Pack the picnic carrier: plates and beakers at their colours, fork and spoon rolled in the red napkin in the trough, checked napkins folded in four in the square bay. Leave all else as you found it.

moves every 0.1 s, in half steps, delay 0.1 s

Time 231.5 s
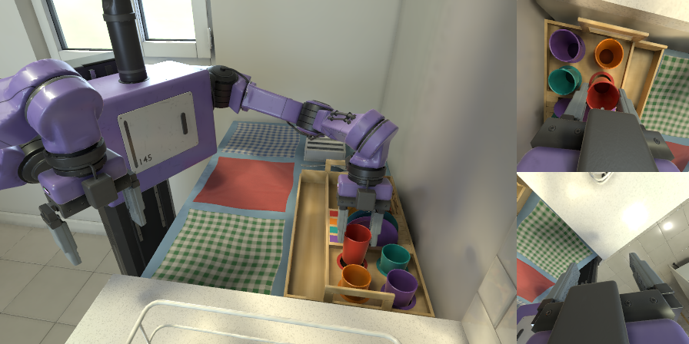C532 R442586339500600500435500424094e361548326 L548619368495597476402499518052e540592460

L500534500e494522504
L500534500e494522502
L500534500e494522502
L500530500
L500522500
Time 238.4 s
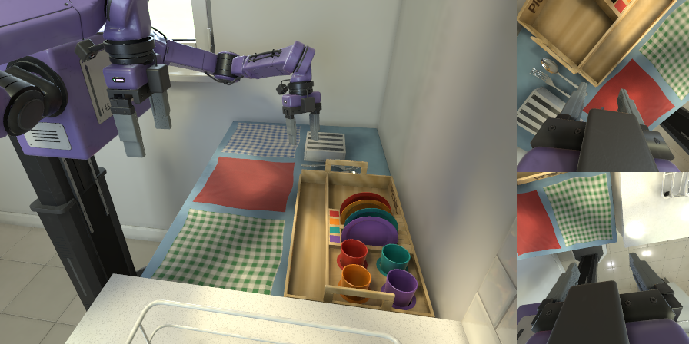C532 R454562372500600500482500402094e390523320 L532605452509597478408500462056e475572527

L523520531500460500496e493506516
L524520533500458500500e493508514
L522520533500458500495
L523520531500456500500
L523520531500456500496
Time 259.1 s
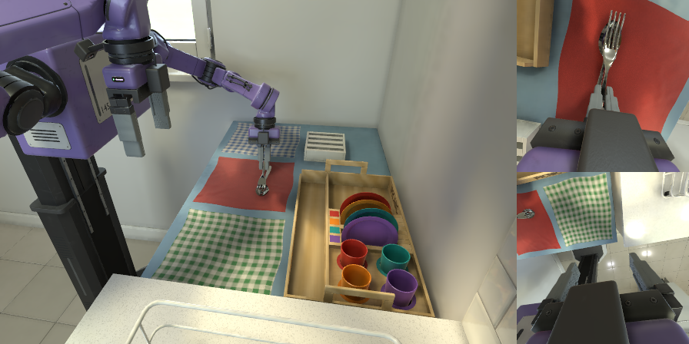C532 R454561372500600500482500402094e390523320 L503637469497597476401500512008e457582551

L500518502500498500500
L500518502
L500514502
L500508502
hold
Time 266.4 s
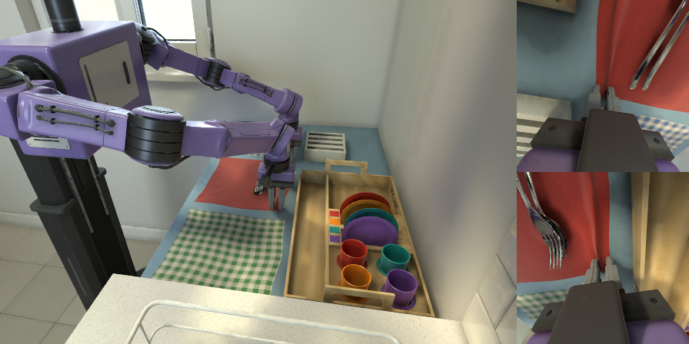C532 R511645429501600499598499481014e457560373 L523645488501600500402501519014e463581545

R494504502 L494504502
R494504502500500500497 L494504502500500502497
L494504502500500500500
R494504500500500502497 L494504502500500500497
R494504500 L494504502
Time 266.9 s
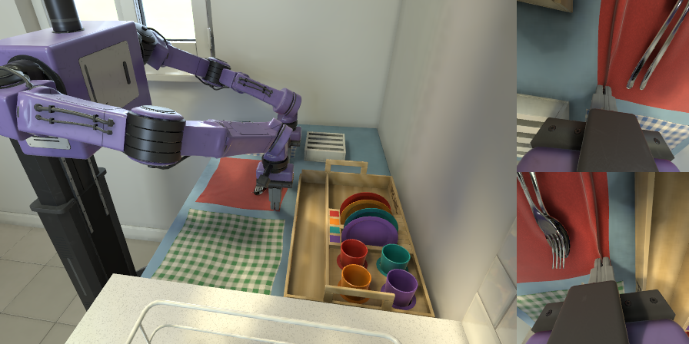C532 R510645430501600499598499481002e457559373 L522645488501600500402501519002e462581546

R494504502 L494504502
R496504502500500500504
hold
R498504500 L498504502500500500504
hold
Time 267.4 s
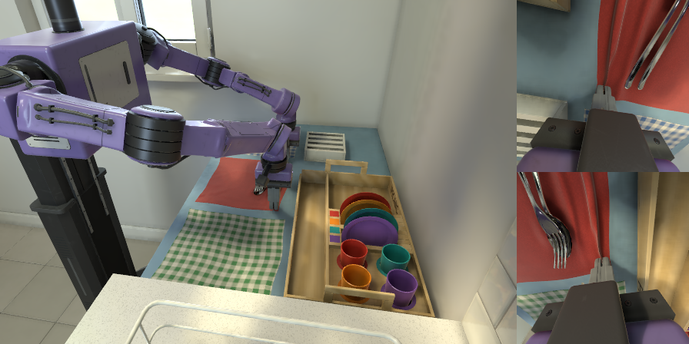C532 R510645430501600499598499482002e457559373 L521645488501600500402501518002e462581547

hold
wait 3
R498498500 L498500500
R498492500 L498494500e498504500
R496484500 L496486502
R494476500 L494478502
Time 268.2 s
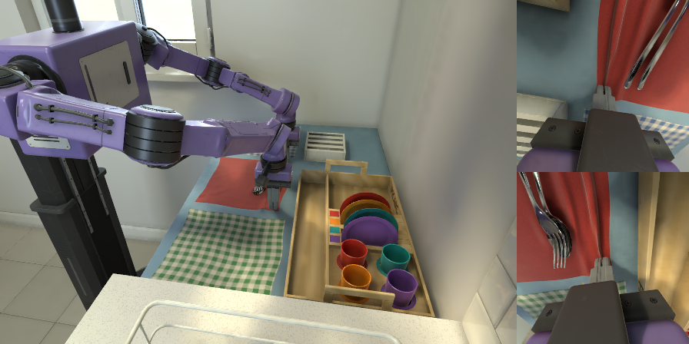C532 R509645430501600499598499482002e456559372 L521645488501600500402501519002e462581547

R490472502 L490472502
R484472503 L484472503
R478474503 L478474505
R476476505e497488484 L476476505
R472482505 L472480505
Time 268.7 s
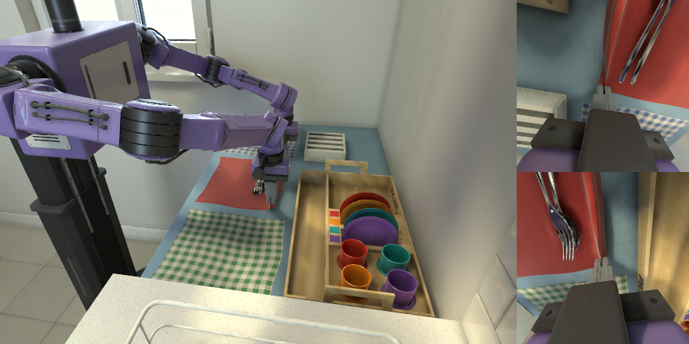C532 R507639430501600499598499481002e456554369 L518639488501600500402501518002e460579550

R470486505 L470484507e487496519
R466492506 L466492506
R466496506 L466496506
R464498508 L464500506
R466500506 L466500506
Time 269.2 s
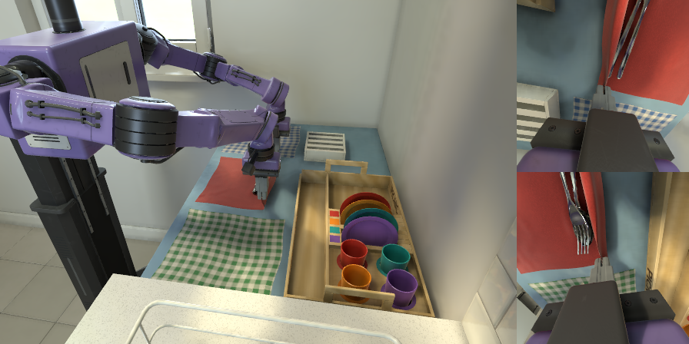C532 R501637431501600499598499481002e456553367 L513637489501600500402501518002e458578554

R470500505 L470502505
R478500503 L478500505
R486500503 L486500503
L494500502
hold
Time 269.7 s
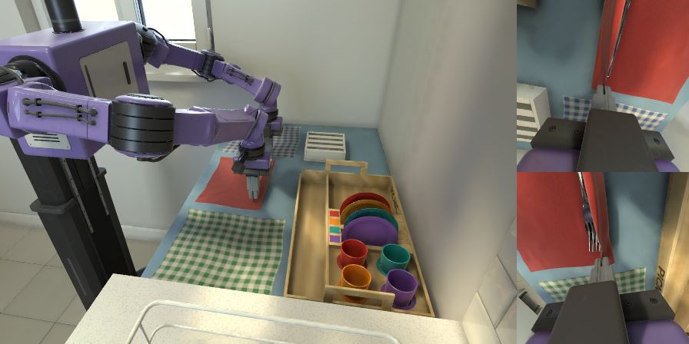C532 R495637432501600499598499481002e455551365 L507637491501600500402501518002e456577557

hold
hold
R494502500 L496500500
R490502502 L490500502
R482502503 L484502503
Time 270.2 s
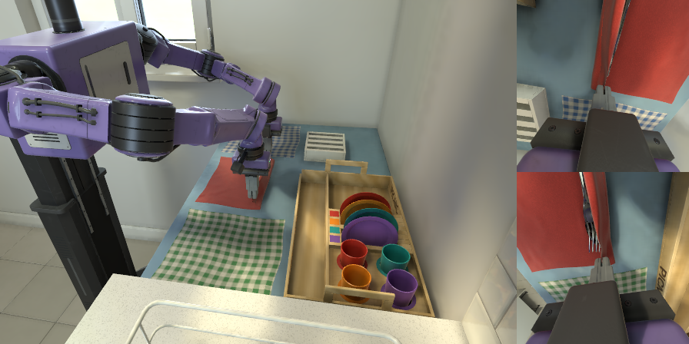C532 R495637433501600499598499481002e455551365 L506637491501600500402501518002e456576557

R476504505 L478504505
R472506505e496508492 L474508505
R472510505e496508492 L474510505e485504511
R472514505 L474514505
R476516505 L476514505
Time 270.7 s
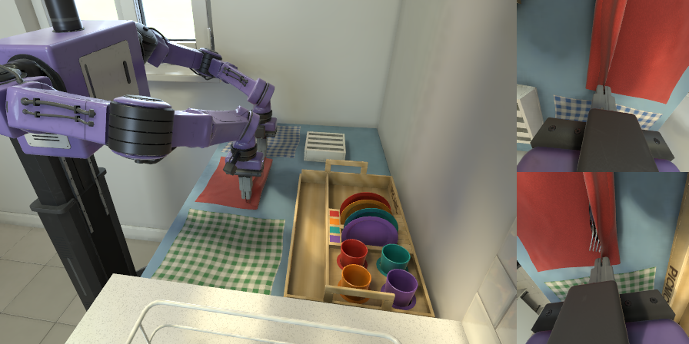C532 R490638433501600499598499481002e455552364 L502638491501600500402501518002e453576560

R480514505 L480514505
R484510503 L484510503
R490506502 L490508502
hold
R498502500
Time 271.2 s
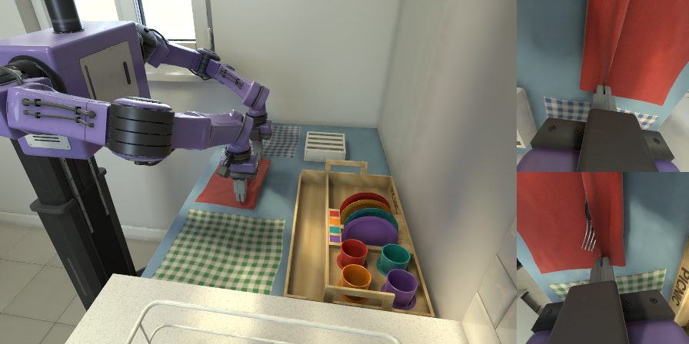C532 R486640434501600499598499481002e455552364 L498641492501600500402501518002e451576561

hold
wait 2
R502496500 L502496500
R504492498 L504492500
R508486498 L506486498
R508482498 L508482498
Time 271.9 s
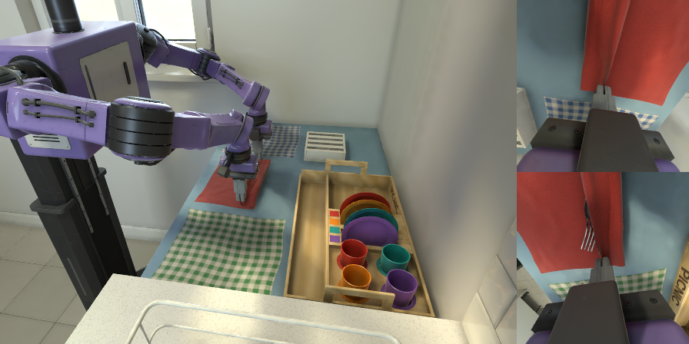C532 R487640434501600499598499481002e455552364 L499640492501600500402501518002e451576561

R508478498 L508478498
R504476498 L504476498
R498476500 L500476500
R494476500 L494478500
R494480502 L494480502
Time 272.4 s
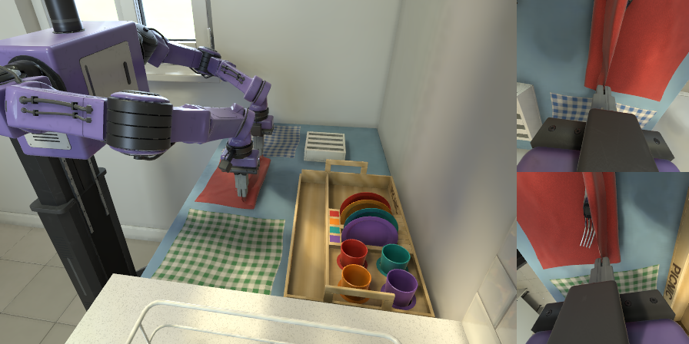C532 R487635434501600499598499482002e455549363 L500635492501600500402501518002e452574561

R494486500 L494484502
R498492500
R498496500 L498496500
R500498500e498506494
Le498508498
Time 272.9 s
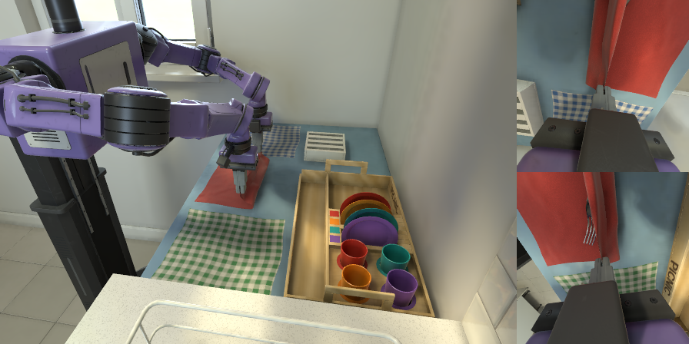C532 R487633434501600499598499482002e454548363 L499633492501600500402501518002e452573562

hold
hold
hold
hold
R496500502 L498500500
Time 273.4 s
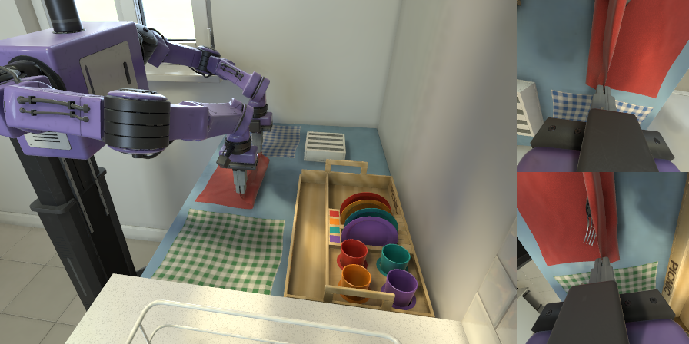C532 R487633434501600499598499481002e454548363 L499633492501600500402501518002e452574562

R490502502 L494502502
R484504503 L488504501
R480506503 L484506503
R480508503 L484508503
R480512503 L484512503
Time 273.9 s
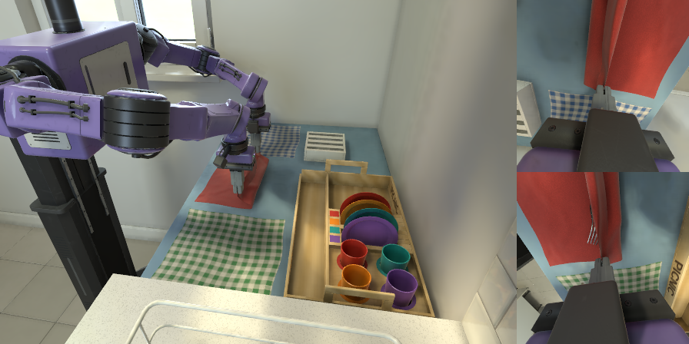C532 R484634435501600499598499482002e454548362 L497634493501600500402501518002e451574563

R482518503 L484518503
R486520503 L486520501
R488518503 L490518502
R492514502 L494514502
hold
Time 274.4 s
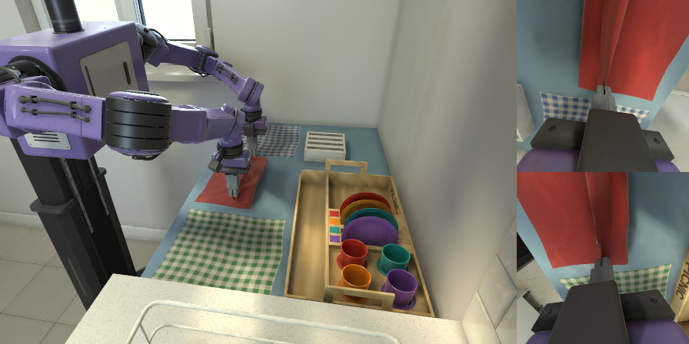C532 R481637435501600499598499482002e454549363 L494637493501600500402501519002e450574564

L498504502
R498502500
hold
hold
R500500500
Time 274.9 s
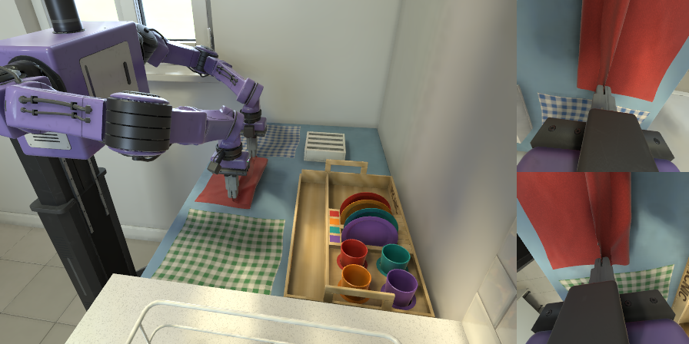C532 R481638435501600499598499481002e454550363 L494638493501600500402501518002e449574564

R500500500500500500517 L500500500500500500517
hold
hold
hold
hold
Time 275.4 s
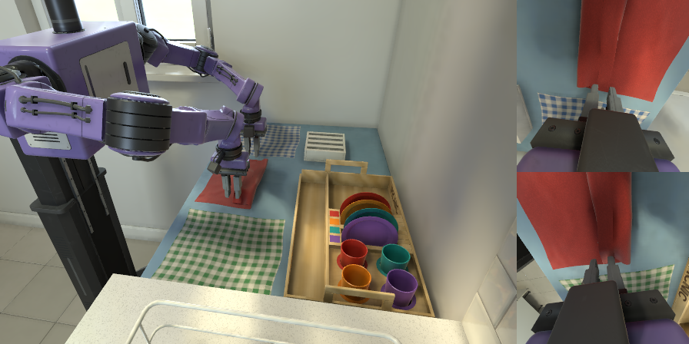C532 R481638435501600499598499481019e455550363 L494638493501600500402501518019e449574564

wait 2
R496498500 L494500500
R490498502 L488498501
R484496505 L480496503
R478494507500500500503e498502496 L474494505500500500503
R470486509e498496494 L468486506
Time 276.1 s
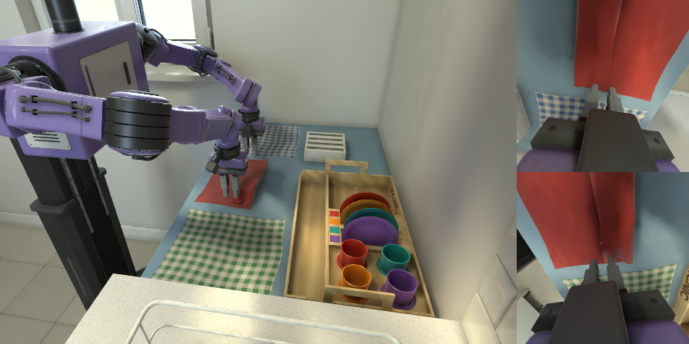C532 R479638436501600499598499481022e454549363 L491638493501600500402501518020e448573565

R464478508500500500504 L462478508500500502506
R460466508 L458466508
R458460508 L458460508e481480519
R464460508 L462462506
R470468507 L470468505
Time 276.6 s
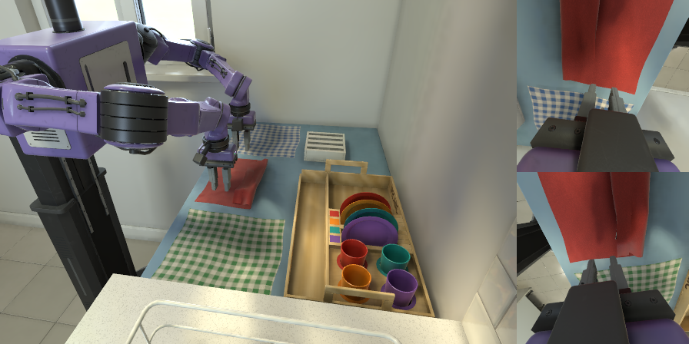C532 R472632437501600499598499481026e454546362 L484632495500600500402500518026e445569568

R482480503 L482480503
R490492502500500502503 L492490502502500500503
R498498500
hold
hold
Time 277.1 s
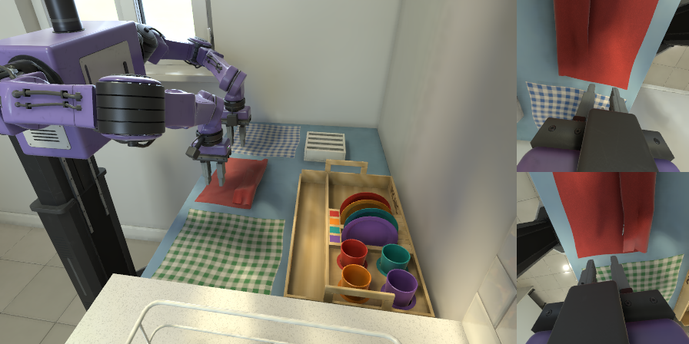C532 R469629438500600499598499482029e454543362 L481629496500600501402500518029e444567570

hold
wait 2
R490508504500500500497 L492508502498500500497
R480518505 L480520505
R463534510502500500500 L465534510
R453546514502500500496e506530510 L453546514500502500496
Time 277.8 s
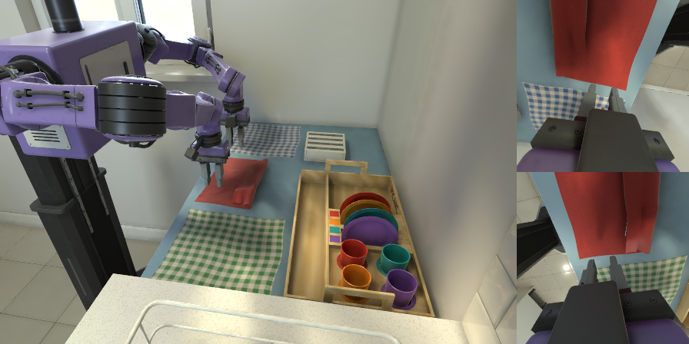C532 R466631439500600500598500481026e454544362 L479632496500600500402500518026e442567571

R445554515e507536514 L447552515
R445556515 L447554515
R457548512 L459546512
R472538507 L474536507
R488528503 L488528503
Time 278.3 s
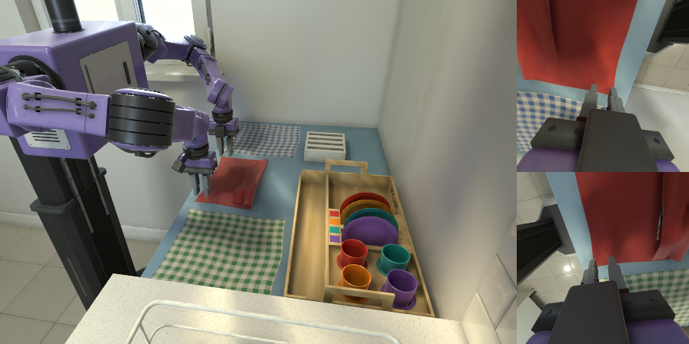C532 R457642441500600500598500481022e455550366 L469642499500600500402500519022e437566574

R496522500 L496522500
R500516500 L498518500
R500512500 L500512500
L500506500
hold
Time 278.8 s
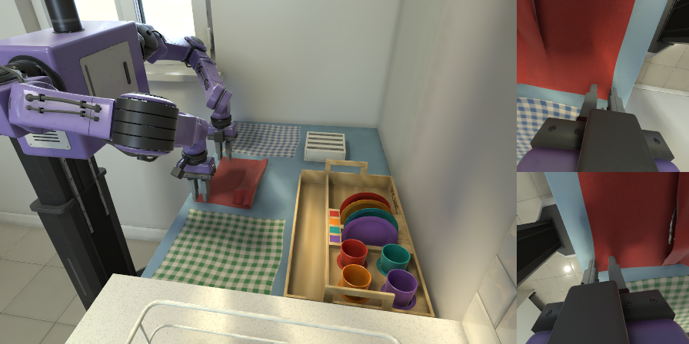C532 R456645441500600500598500481022e456552367 L469645499500600500402500519022e437567573

hold
R500502500500500500497 L500502500498498500497
hold
L502502500
L502502500500500500500
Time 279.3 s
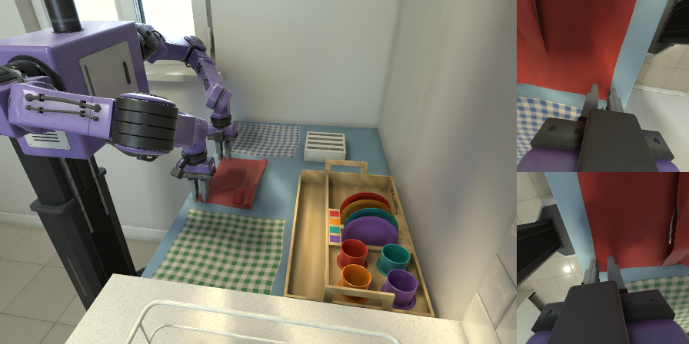C532 R456645442500600500598500481019e456552367 L469645499500600499402501519019e437567574

hold
R502502500500500500496 L502502500500500500496
hold
hold
R502502498
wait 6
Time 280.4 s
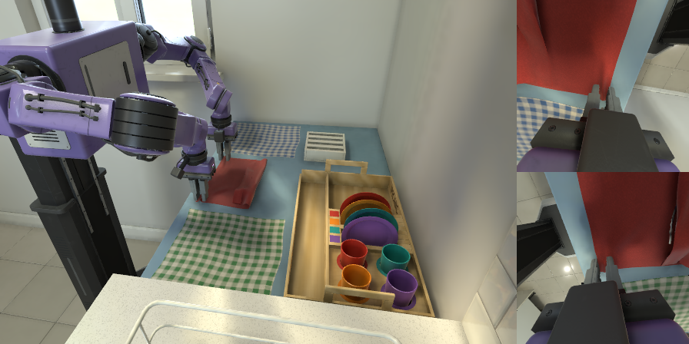C532 R456645442500600500598500482015e456552367 L469645499500600499402500519016e437567574

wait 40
R502502500500500500496 L502502500500500500495
R504502498 L504502500
hold
R504502498500502500497
R502502498500502500494e498508496
R502502500500500500504
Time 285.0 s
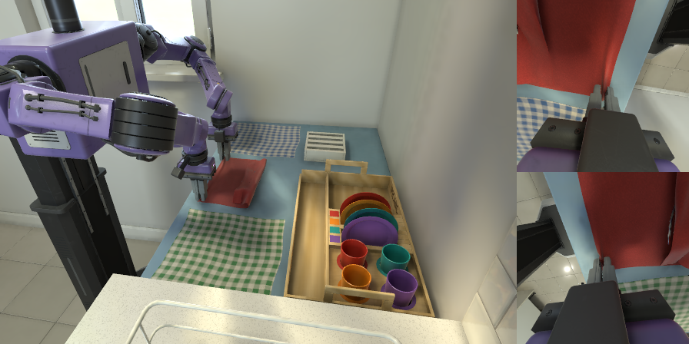C532 R457645441500600501598500481007e456552366 L469645499500600499402500519011e437567573

L502502500
hold
hold
R500502500500500500497 L502502500500500500497
R502502498500500500506 L502502500500500500506
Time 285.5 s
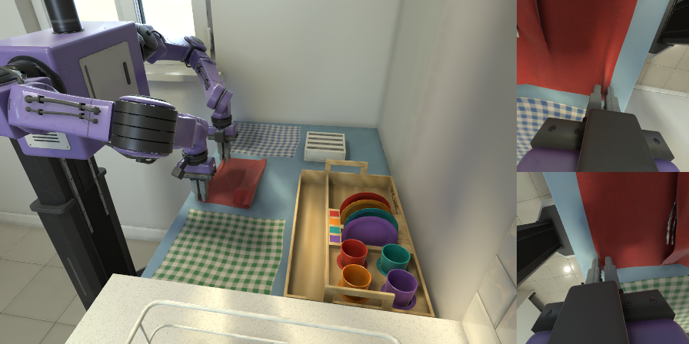C532 R457645441500600500598500481011e455552366 L469645499500600499402500519011e437567573

L504502500
hold
hold
hold
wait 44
R502502500500500500497 L502502500500500500497
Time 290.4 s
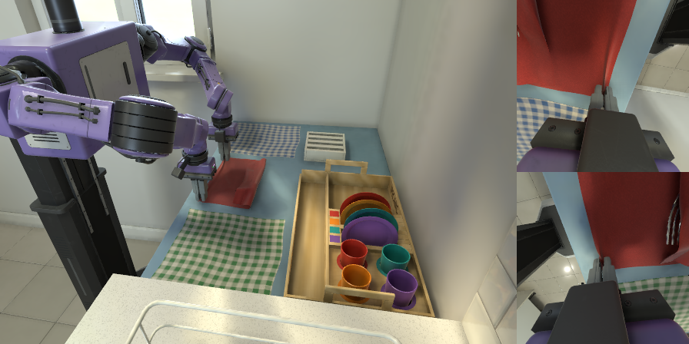C532 R457645441500600501598500481007e455552366 L470645499500600499402500519007e438568573

hold
hold
R502502498500500500504 L502502500500500500504
R504502498500500500497 L502502500500500500497
hold
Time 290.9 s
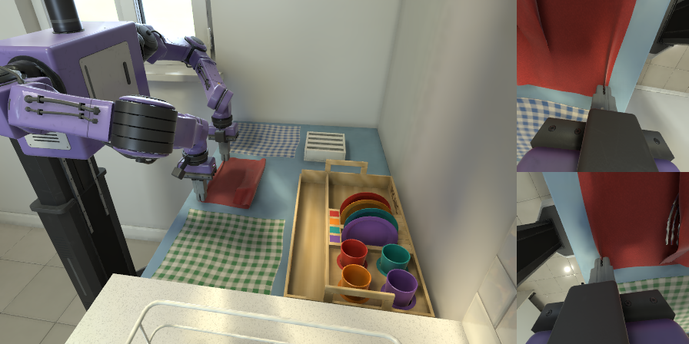C532 R457645441500600501598500481002e455552366 L470645499500600499402500519002e438568573

hold
R502502498500500500504 L504502500500500500504
hold
hold
hold
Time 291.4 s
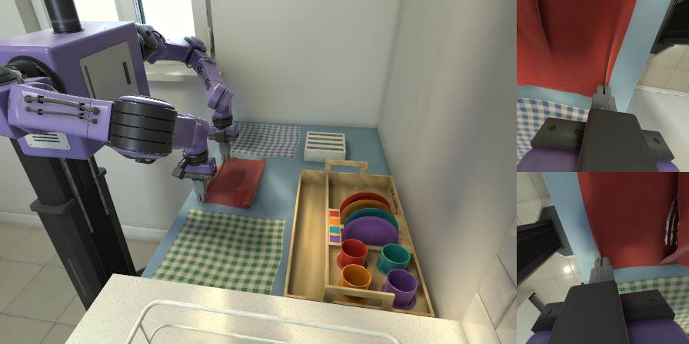C532 R457645441500600501598500481002e455552366 L470645498500600499402500519002e438568573

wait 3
R504498498 L504498500
R506492498 L506492500
R510484496 L510484500
R512476497 L512476499
R516468495 L518468497
R522464495 L524464495
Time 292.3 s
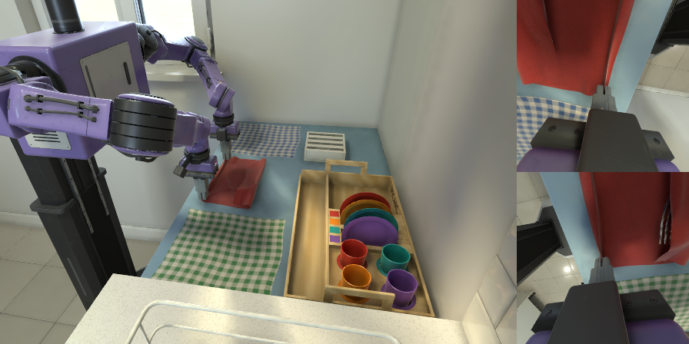C532 R458643441500600501598500481002e455551365 L471643498500600499402500519002e438567573

R530460493e496480490 L530460495e508498498
R534460494e496482490 L534458494e512504493
R536458492e495482488 L536458494
R536460492 L536460492
R541462490 L540462492
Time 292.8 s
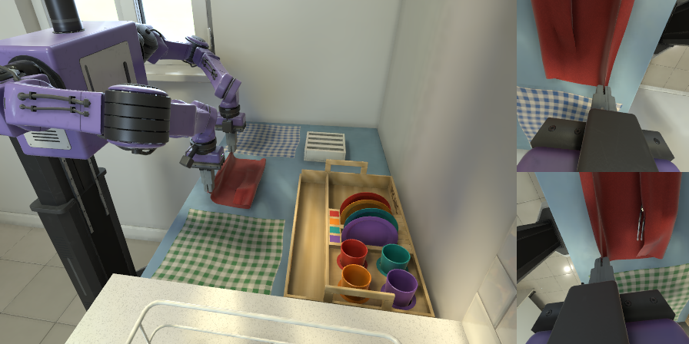C532 R464635440500600501598500481002e454547363 L477635497500600499402500519002e440567572

R545466490 L544466492
R549474490 L549472490
R551478490e500498500 L551478490
R553482489 L553482491
R553484489 L553484491
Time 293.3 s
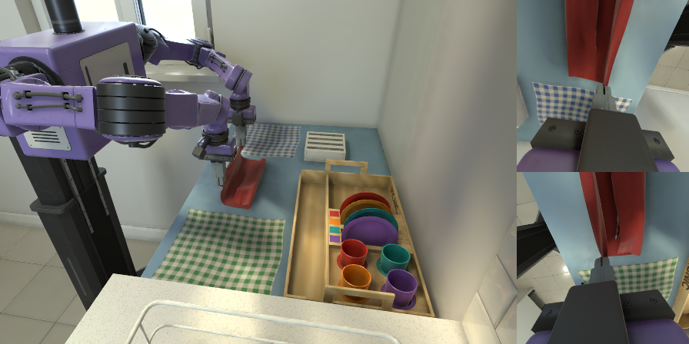C532 R473628438500600501598500481002e454543362 L486628496500600499402500519002e445568569

R553488489 L553490491
R551492488 L553494491e527518473
R549500490 L549500490
R545506490 L546504492
R543512490498500500500e505516512 L542510492
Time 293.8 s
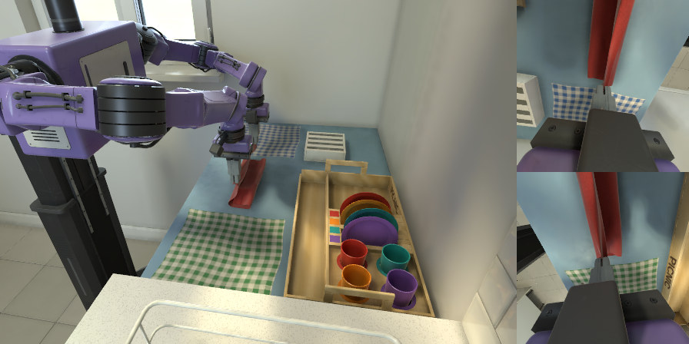C532 R484626436500600501598500481002e454544362 L497626494500600499402500519002e451570564

R542514492e504520508 L542514492
R540516492 L540516492
R542516492 L542514492
R541516490 L540516492
R540516492 L540516492
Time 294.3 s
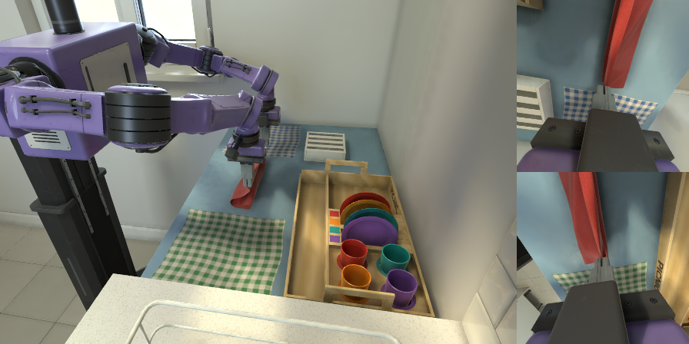C532 R494629434500600500598500481002e455548365 L507629492500600499402500519002e456574558

R534514492 L534514494
R526512493 L526510495
R516508497 L516506499
hold
R502500498
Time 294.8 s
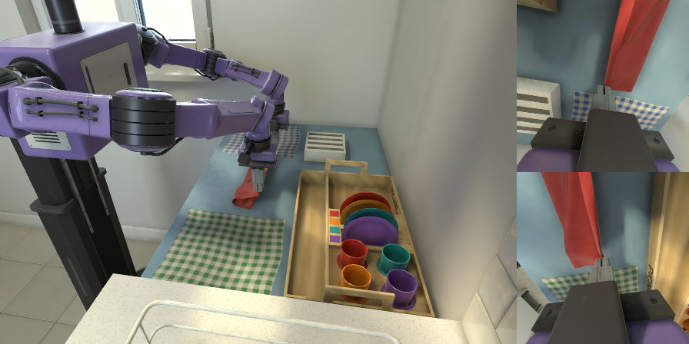C532 R499632433500600500598500481002e456549367 L512632491500600499402500519002e458575555

hold
L500500500
hold
R502500500 L502500500
R504502498 L504500500
R508502498 L510502498
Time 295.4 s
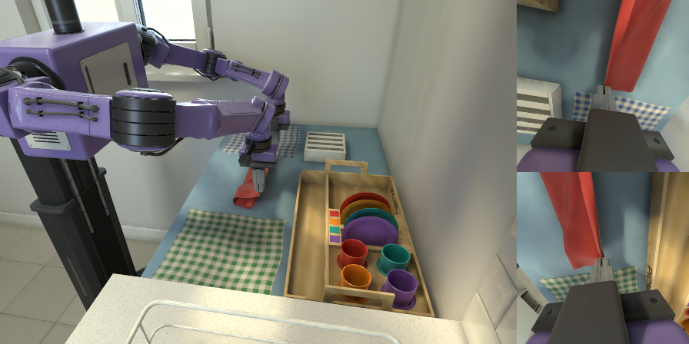C532 R500632433500600500598500481002e456550367 L513632491500600499402500519002e459575555

R512504497 L514504497e505510486
R516504497e502514506 L518506497
R518506495e502514506 L520506497
R520506495 L522506497
R520506495 L522506497
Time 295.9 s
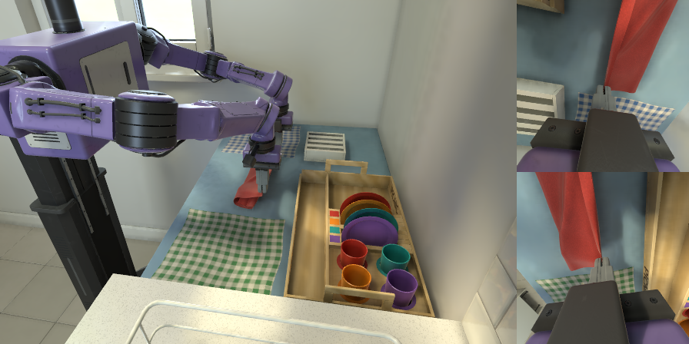C532 R502632433500600500598500481002e456551368 L515632490500600499402500519002e459577553

R518506495 L520506497
R514504497 L516504497
R508504498 L510502498
R504502498
L502500500
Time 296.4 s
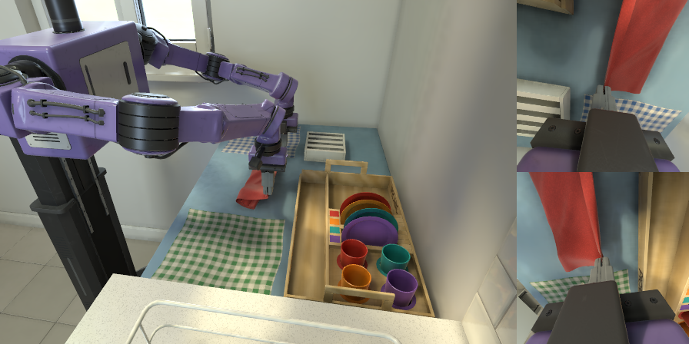C532 R506633432500600500598500481002e456552369 L519634489500600499402500519002e461577550

hold
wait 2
R502502498 L502502500
R506504498 L506504500
R510508498 L510508498
R512510497 L514510499
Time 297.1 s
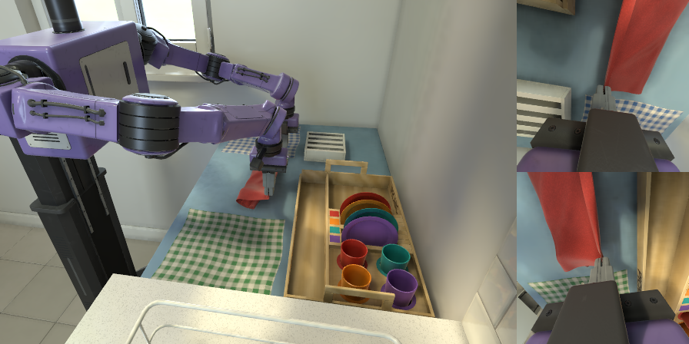C532 R507634432500600500598500481002e457553370 L520634489500600499402500519002e462578550

R514512495 L514512497
R516512495 L516512497
R516512497 L514512497
R514514497 L514514499
R512516497 L512516499
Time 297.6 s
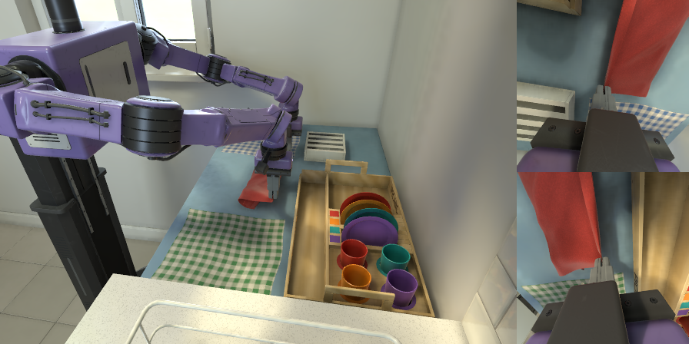C532 R510636431500600500598500481002e457554371 L523637489500600499402500519002e463578548

R510518496 L510518498
R508520496 L508520498e501514488
R506518498 L506518500
R504516498 L506516500
R504512500 L504512500
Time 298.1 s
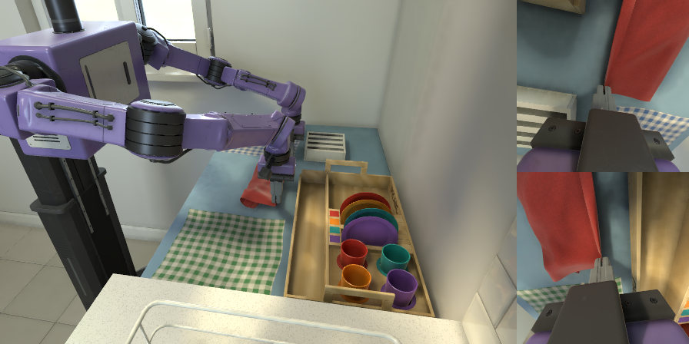C532 R512640431500600500598500481002e457557374 L525640488500600499402500519002e463580545

hold
hold
L500502500
R500500498
hold
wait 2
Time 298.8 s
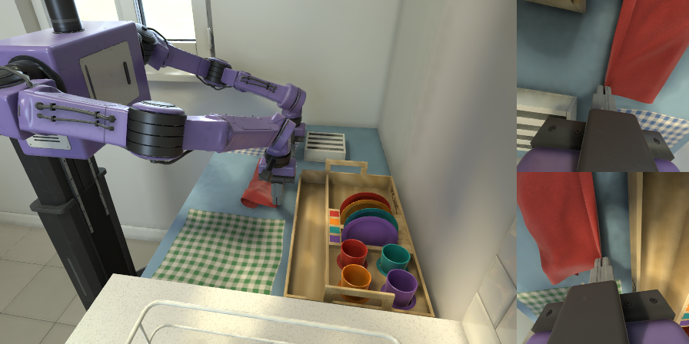C532 R512641431500600500598500481002e457558374 L525642488500600499402500519002e463581545

hold
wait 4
R498506500 L500504502
R498510500 L498508502
R496514500 L498514502
R498514500 L498514500
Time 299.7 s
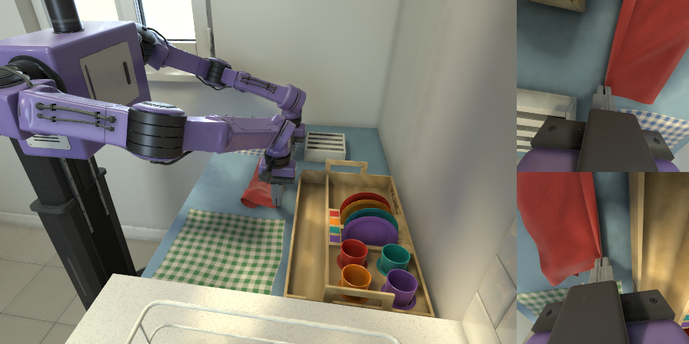C532 R512642431500600500598500481002e457558374 L525642488500600499402500519002e463581545

R498510500 L498510500
hold
hold
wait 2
R500500498500500500523 L500500502502500500523
hold
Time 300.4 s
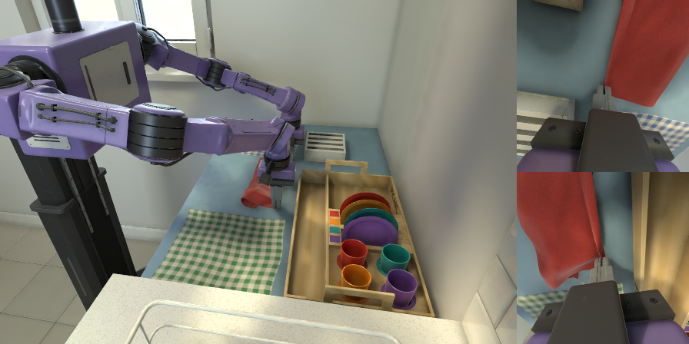C532 R511644431500600500598500481002e457559375 L525644488500600499402500519002e463582545

L500500500
hold
hold
hold
R502500500 L502500500
R506500500 L506500498
